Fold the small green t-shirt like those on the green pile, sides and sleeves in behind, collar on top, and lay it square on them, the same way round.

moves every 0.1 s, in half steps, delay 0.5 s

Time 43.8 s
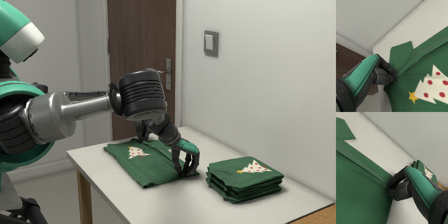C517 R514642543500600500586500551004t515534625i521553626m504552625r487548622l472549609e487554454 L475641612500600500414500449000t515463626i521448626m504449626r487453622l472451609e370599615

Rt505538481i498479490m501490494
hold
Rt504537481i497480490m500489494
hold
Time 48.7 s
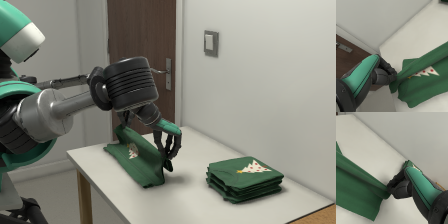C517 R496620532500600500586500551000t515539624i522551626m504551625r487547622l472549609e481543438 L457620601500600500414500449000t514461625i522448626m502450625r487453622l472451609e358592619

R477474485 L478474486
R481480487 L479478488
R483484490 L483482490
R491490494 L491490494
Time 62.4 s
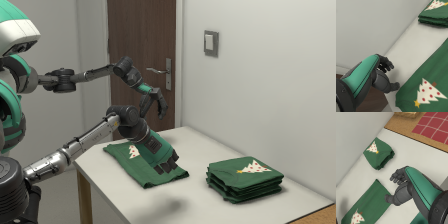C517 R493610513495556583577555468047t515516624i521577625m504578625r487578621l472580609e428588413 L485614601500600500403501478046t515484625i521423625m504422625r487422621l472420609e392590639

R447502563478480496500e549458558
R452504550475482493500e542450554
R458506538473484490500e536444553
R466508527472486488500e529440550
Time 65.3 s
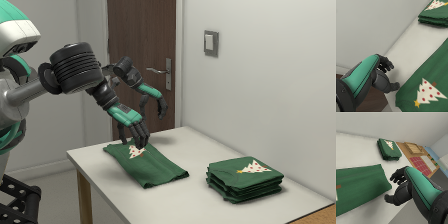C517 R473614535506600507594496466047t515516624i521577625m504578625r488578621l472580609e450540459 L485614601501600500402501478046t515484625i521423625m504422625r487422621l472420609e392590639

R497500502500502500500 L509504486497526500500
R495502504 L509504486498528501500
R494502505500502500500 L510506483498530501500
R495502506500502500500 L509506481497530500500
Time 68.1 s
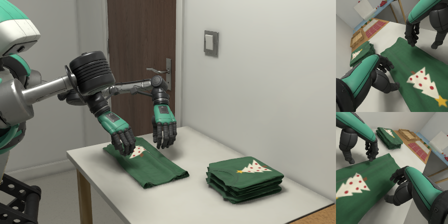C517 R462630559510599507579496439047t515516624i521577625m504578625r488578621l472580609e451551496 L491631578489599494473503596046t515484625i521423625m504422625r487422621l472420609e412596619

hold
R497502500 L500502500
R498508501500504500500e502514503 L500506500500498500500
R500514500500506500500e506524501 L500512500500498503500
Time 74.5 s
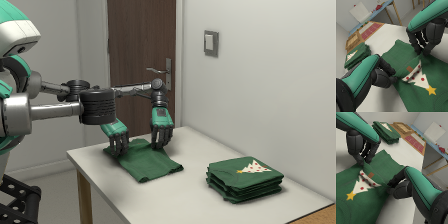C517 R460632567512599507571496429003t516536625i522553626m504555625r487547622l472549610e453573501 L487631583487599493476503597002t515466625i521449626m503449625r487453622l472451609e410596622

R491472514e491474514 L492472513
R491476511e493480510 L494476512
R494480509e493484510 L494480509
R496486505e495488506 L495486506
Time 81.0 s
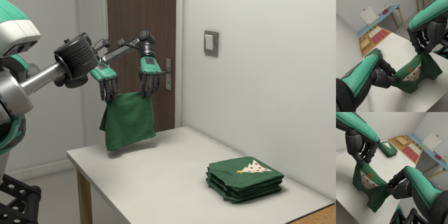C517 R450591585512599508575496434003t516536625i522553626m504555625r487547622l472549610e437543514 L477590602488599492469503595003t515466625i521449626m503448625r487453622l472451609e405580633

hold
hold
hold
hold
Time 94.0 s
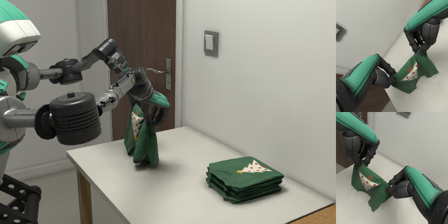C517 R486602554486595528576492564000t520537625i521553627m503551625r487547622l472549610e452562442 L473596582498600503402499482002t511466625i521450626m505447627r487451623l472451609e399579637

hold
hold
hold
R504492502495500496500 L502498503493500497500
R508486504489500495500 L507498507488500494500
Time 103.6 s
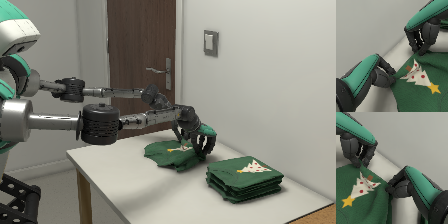C517 R529637574500598518576488564000t520537625i522554627m504551625r487547622l472550610e457581486 L516637603514598489403512481002t511466625i522450626m503447627r487450623l472450609e404597628

R507490503t499495500i500504499l501504499 L507490503t500505500i499494499m500497500r501498499l501495499
R507488503m500501500 L506488501i500499500
R502482503 L504482502i500501501l501499500
R501476502 L501476502t500499500
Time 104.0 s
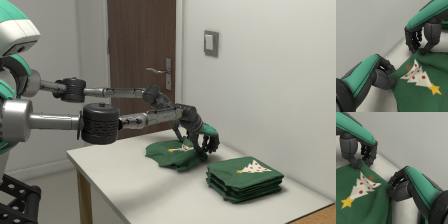C517 R531637575500598518576488564028t516525624i521569626m504567625r487570622l471572610e456582489 L518636604515598489403512481030t515475624i522432626m504429626r487428623l471429610e405596627

R499468498 L498470501
R496464498 L496466498
R495466496498502501500e505474486 L493468497501498502500
R493472493498506501500 L492470499501496502500e503482508
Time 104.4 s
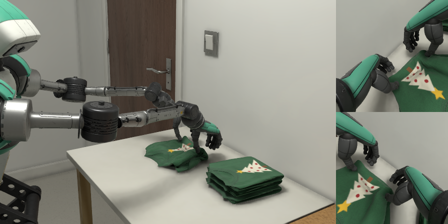C517 R532634576500598518576488564039t515520624i521573625m504574625r487573621l472575609e455581491 L519633604515598489403512481039t515480624i521426625m504426626r488426622l472424609e406595627

R491472487496508501500 L487470499502496503500
R488468484496508501500 L483468497504496505500
R485466479496508501500 L476468498502494506500
R482468471494508502500 L469466498502492506500
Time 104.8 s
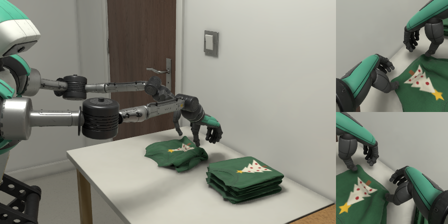C517 R532628575500598518576488564039t515520624i521573625m504574625r487573621l472576609e456577489 L518627604514598489403512480039t515480624i521426626m504426626r488426622l473424609e406593628

R479468464493510500500 L462468498504492505500
R475470459493510500500 L453470497504492505500
R469474451494510502500 L444474498505492506500
R466478443492512503500 L437478499505492506500
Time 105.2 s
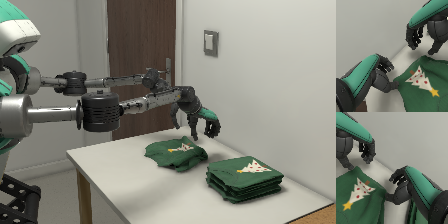C517 R529621572501599515580490559039t515520624i521573625m504574625r487573621l472576609e458571483 L515621604512599491403509477039t515480624i521426626m504426626r488426622l473424609e406590630

R466482436492512503500e494470437 L430484499503492508500
R462486431492510503500e491470437 L426488500503494508500
R462492427492510503500 L421492500503494508500
R463494428494510502500 L421496500502494506500e456488527
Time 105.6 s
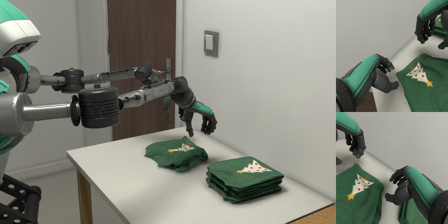C517 R524615563501599510584493553039t515520624i521573625m504574625r487573621l472576609e459565472 L505615603509599495405507471039t515480624i521426626m504426626r488426622l473424609e401588634

R464498430494508502500 L423500499502494506500e456488524
R466500433494508502500 L427502498502494506500e458490521
R468504439494506502500 L433504499502494506500
R474504447496506501500 L444506501502496506500
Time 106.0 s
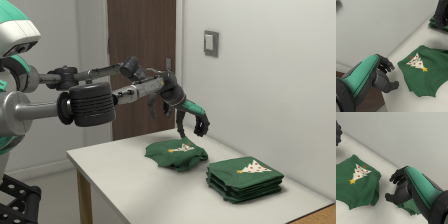C517 R516612548501600505589497546039t515520624i521573625m504574625r487573621l472576609e457559457 L489612603505600498406503466039t515480624i521426626m504426626r488426622l473424609e393587640

R485504469 L468504501
hold
R500500500 L500500500
L500500500500500500500
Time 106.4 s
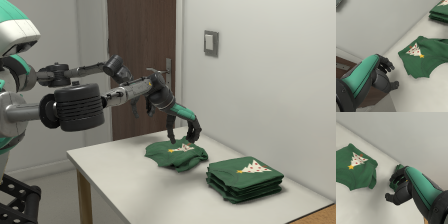C517 R509612534501600501591499541039t515520624i521573625m504574625r487573621l472576609e453558444 L473612603501600499408501461039t515480624i521426626m504426626r488426622l473424609e384584645

hold
B500499501
B498493510
B494483526
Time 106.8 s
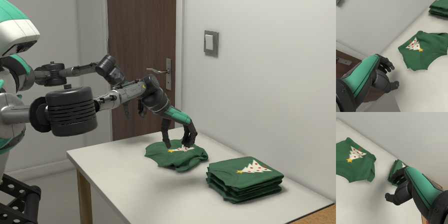C517 R507613530501600500592499539039t515520624i521573625m504574625r487573621l472576609e451558441 L469613603500600500408500461039t515480624i521426626m504426626r488426622l473424609e381584646

B490471543
R498498494500500500500 B488462555
B487458562
B487458563
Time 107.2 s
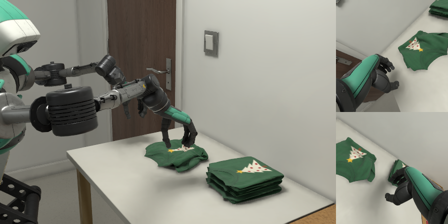C517 R507613532500600500591500541039t515520624i521573625m504574625r487573621l472576609e452558441 L467613604500600500409500459039t515480624i521426626m504426626r488426622l473424609e380584645

B489462557
B491471544
B494482528
hold
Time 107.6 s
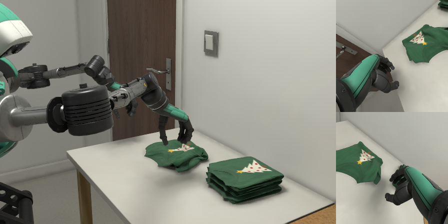C517 R502612539500600500583500556039t515520624i521573625m504574625r487573621l472576609e463558441 L451612604500600500417500444039t515480624i521426626m504426626r488426622l473424609e360584632

R498498504
hold
hold
hold
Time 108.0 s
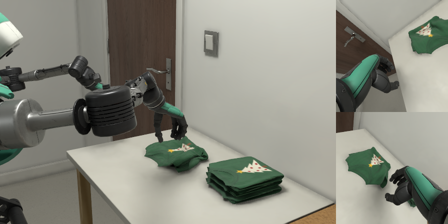C517 R499613544500600500576500565039t515520624i521573625m504574625r487573621l472576609e472558443 L441612602500600500424500435039t515480624i521426626m504426626r488426622l473424609e344584618

R506504498t500501500m500499500r500499500l500499500 L521504488500502500500i500502500m500502500r500502500l500501500
R512512503r500497500l500497500 L543510481500504500500t500499500m500501500r500504500l500503500
R520518508501502502500t501510499i500496500m500497500 L558516475499506498500t500490499i500506499m500503499
R522520506t500502500i500499500 L563518471499506498500t500498500i500502500m500502500
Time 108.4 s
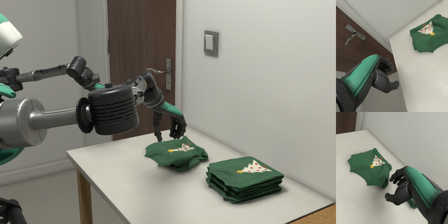C517 R499613545500600500576500565039t515520624i521573625m504574625r487573621l472576609e472558443 L441613604500600500424500435039t515480624i521426626m504426626r488426622l473424609e344584618

R522522506t501505500i500498500 L567522469499508498500t500496499i500504499m500502499
R521524505503500500500t501515496i500491498m500494498 L568524468499508498500t500502500i500499500m500501500
R522528506t500501500i500499500m500499500 L567528469498510497500
R521532505503502500500t499495501i500501501 L565530470498510497500
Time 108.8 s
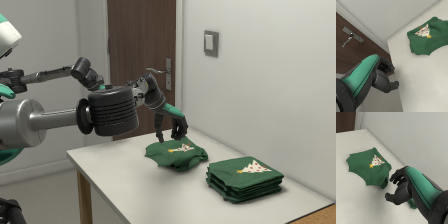C517 R501615545500600500576500564035t515522624i521573625m504572625r487571621l472573609e472559444 L449615600500600499422500437034t515478624i521429626m504428625r488429622l473427609e352586616

R519534506501502502500 L560534474499510498500e546510479
R516534505501502502500 L554534476499510498500e539508479
R514536505503502500500 L546534479498510497500e530512481
R512536503503502500500 L539536482498510497500e523514484
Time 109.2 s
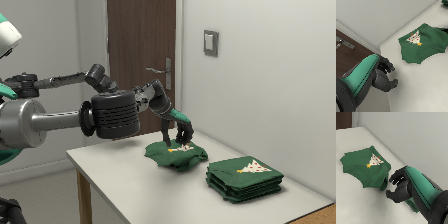C517 R506620546499600502577500564018t516534622i521566624m504568624r487570621l472573609e473562446 L463620593501600498418499442030t515476624i521431625m504430625r488430622l473427609e365590612

R510538500 L529538486498508497500
R507536503 L523536491499508498500
R504534502503502500500 L515532494499508498500
R503530500e501508504 L508530494498506497500
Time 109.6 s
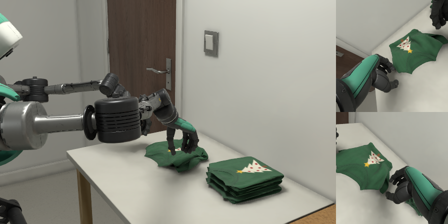C517 R510629548498600503578500563031t515524624i521570626m504570625r487570621l472573609e473566448 L476629588501600496414499450031t515476624i521430625m504430625r488430622l473427609e374592607

R502526499 L503526498499506498500
R500520500 L500524500499506498500
R500516500 L500516500
R500512500 L500512500
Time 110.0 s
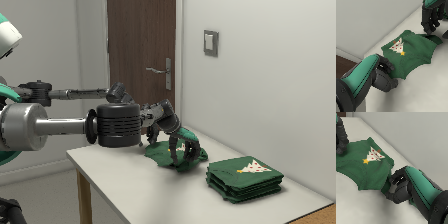C517 R512637548497600504578500562031t515524624i521570626m504570625r487570621l472573609e474569450 L481636586502600495411500455031t515476624i521430625m504430625r488430622l473427609e377596605

R500510500 L499510498
R500508500 L499510498
R500504500
Lm500499501r500499499
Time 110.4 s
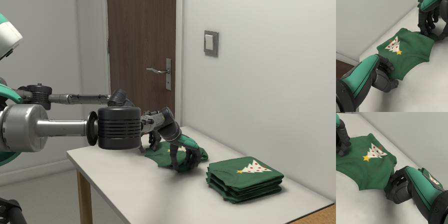C517 R512641548497600504578499562031t515524624i521570626m504570625r487570621l472573609e474571450 L481641586503600494409500458031t515476624i521430625m504430625r488430622l473427609e376598604

hold
hold
Rm500501500 Lm500499502
Rt500503500i500496500m500498500r500497500l500497500 Lt500499500i500502500m500501501r500501501l500502500
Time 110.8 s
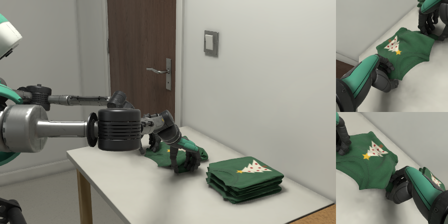C517 R512643548498600505578499562031t515524624i521570626m504569625r487570621l472573609e474572451 L482641586504600495409501458031t515476624i521430625m504431624r488430621l473427609e376598604

R501502502t500505500i500494500m500495500r500495500l500495500 L497508500500500497500t500497501i500504501m500504501r500503501l500505500
R500504503i500493500l500495500 L497510500503498493500i500504500m500504500r500504501
Rt500504500i500493499m500496500r500495500l500495500 Lt500496500i500505500m500504500r500505500l500505500
Rt500504500i500493499m500496500r500495500l500495500 L497508500500500500500t500495500i500506500m500504501r500505500l500505500
Rt500504500i500494500m500496501r500495500l500495500 Lt500495500m500504501r500505500l500505500
Rt500504500m500496501r500495500l500495500 Lt500496500i500506500m500504501r500505500l500505500
Rt500504500i500495500m500496501r500495500l500495500 Lt500495500i500507500m500504501r500505500l500505500
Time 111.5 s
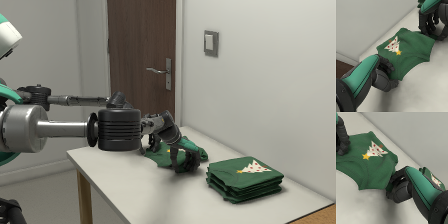C517 R512643548498600505579499562022t515528624i521565626m504565625r487566621l472568609e474572451 L482641586507600496410505457025t515474625i521434626m504434625r488432622l472431609e375599605

Rt500505500i500494500m500495500r500495500l500495500 Lt500495500i500507500m500504501r500505500l500505500
Rt500505500i500494500m500495500r500495500l501495500 Lt500495500i500507500m500504501r500505500l500506500
Rt500505500i500493499m500495500r500495500l501494500 Lt499495500i500507499m500504500r500505500l500506500
Rt500505500i500493498m500495500r500495500l500495500 Lt499495500i500508498m500504500r500505500l500506500
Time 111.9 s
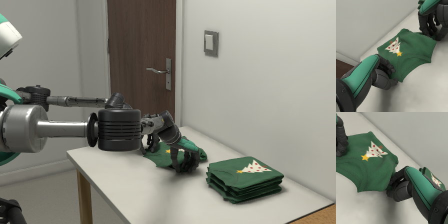C517 R512643548498600505579499562011t515533624i521558626m504560625r487560622l472561609e474572451 L482641585508600496410506457013t515468625i521441626m504440625r488439622l472438609e375599605

Rt500506499i500494498m500495500r500495500l500495500 Lt500495500m500504501r500505500l501506500
Rt500508499m500495500r500495500l500495500 Lt500494500m500503501r500505500l501505500
Rt500504499i500498500m500495500r500496500 Lt500492499m500504500r500505500
Rt501511497i499495499m500498499 Lt500492499m500504500r500504500
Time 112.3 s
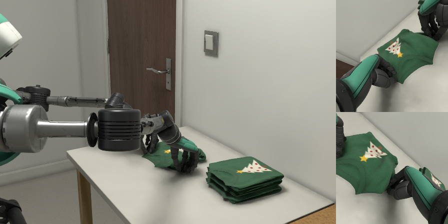C517 R512643548498600505578499562001t515537625i521552626m504553625r487553622l473555609e474572451 L482641585508600496410505457000t515463625i521449626m504446625r488445622l472445609e375599605

Rt502525490i498487495m500495497 Li500501500m500502501
Rt504537482i497480491m501492495 Lt502483494i499509497m500501499
Rt505540480i498479490m501490495 Lt504469487i498517493m500506497
Lt505460480i497522489m501509495
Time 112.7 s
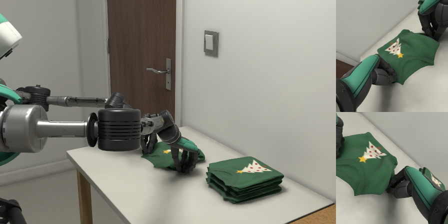C517 R512642549498600505578499562000t515537626i522552626m504550626r487548622l472549609e474572451 L482641585508600496410505457000t514460626i521450625m504451625r488451622l473451610e375599605

Ri497479490
hold
hold
L500506500
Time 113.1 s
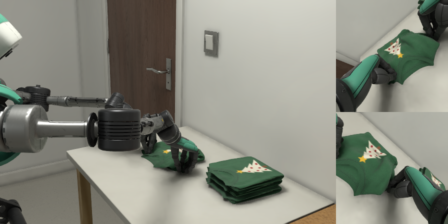C517 R512643548498600505578499562000t515538625i522551626m504550625r487547622l472549609e474572451 L481641585507600496410505457000t513457625i521451625m504452624r488453622l473451609e375599605

L500504500
L501498502
L503492500t504464481
L504486502
L504482502
L506482501
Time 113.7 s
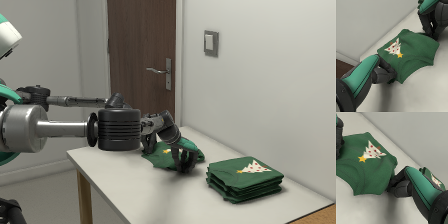C517 R512642548498600505578499562000t515539625i522552626m503550625r487547622l472549609e474572451 L481642585507600496410505457000t516455625i522450626m507453624r488453621l473451609e375599605

L506484501
L504486502
L503488500
hold
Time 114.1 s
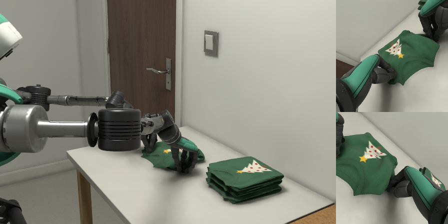C517 R512642549498600505578499562000t515539625i522552626m503550625r487547622l472549609e474572451 L482638586507600496410505457000t516455625i523449626m507453624r488453622l473451609e376598605

Lt499502499i498500499m497497501r500496500l500496500
hold
Li499501499
Lt502477490i498514495m499504498
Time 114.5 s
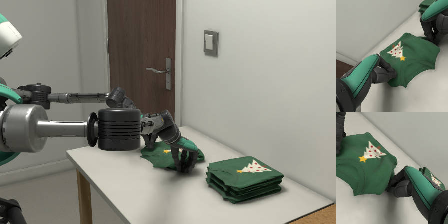C517 R512642549498600505578499562000t515539625i522552626m503550625r487547622l472549609e474572451 L483636586507600496410505457000t516454625i523449626m507453624r488453622l473451609e377597605

L501500502t502479491i499513495m500503498
L501500504t501490497i500507498m500501500
Lt501501500i501503499m500498501
hold
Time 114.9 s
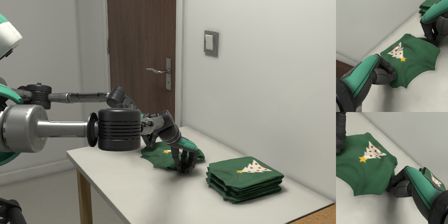C517 R512643549498600505578499562000t515539625i522552626m503550625r487547622l472549609e474572451 L483636586507600496410505457000t515457624i521448626m504452624r488449622l473447609e377597605

Lt500500499i500502499
Lt500498499
Lt500497499i500503499
Lt500497499
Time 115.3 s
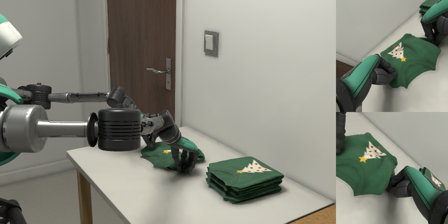C517 R512643549498600505578499562000t515539625i522552626m503550625r487547622l472549609e474572451 L483636586507600496410505457000t515455624i522448626m504451624r488449622l473447609e377597605

L499502498t500502500i500498500m500495501r500495500l499496500
L499504498500502500500t500513501i500488501m499486502r500489500l499489500
L499504496t500521500i500480501m499482501r500485500l499486500
L499504496500504500500t500519500i499487499m500488499r500484500l500484500
L499504496i499490499m501490499r500490500
L499504496500504500500i499496499r500494500l501493500
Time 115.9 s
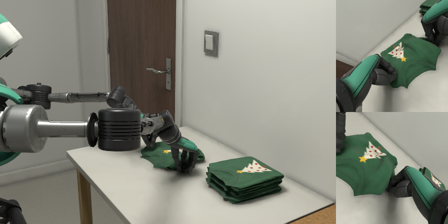C517 R512643549498600505578499562000t515539625i522552626m503550625r487547622l472549609e474572451 L483636586507600496410505457000t515457624i522447626m504450625r488448622l473446609e376597605

L500504493500504500500t500501500
L500506493500504500500i499500499
L501506494i500501500
L499504496500504500500e498494501
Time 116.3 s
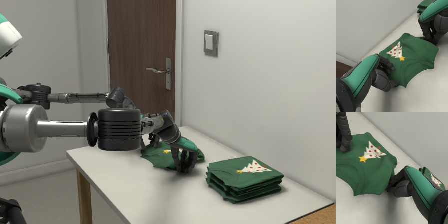C517 R512643549498600505578499562000t515539625i522552626m503550625r487547622l472549609e474572451 L483637585507600496409505459031t515477624i522431626m503433625r488430622l472429610e376598605

L499504496
L500502497500502500500
L499508498
L500510500
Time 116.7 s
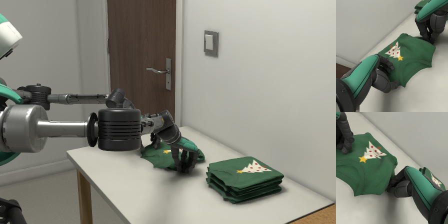C517 R512643549498600505578499562000t515539625i522552626m503550625r487547622l472549609e474572451 L483638584507600496408505462035t515478624i521429625m504429625r488428622l473426610e376598605

L500512500
L500512500
L500514500
L500514500
